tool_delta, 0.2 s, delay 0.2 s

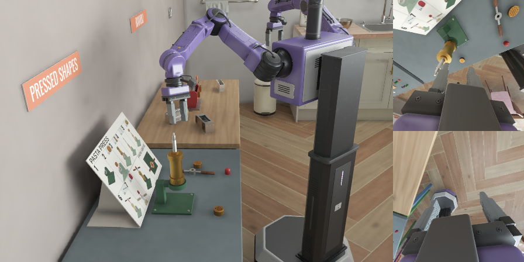R 450 496 2323, 0 100 0, 81 0 59, 94. L -89 547 1307, 6 97 -23, 77 10 62, 43. Base. Camera 873, -2 42 91, 100 4 0

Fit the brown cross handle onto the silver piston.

R500499500 L553555577495507475500 B500500500
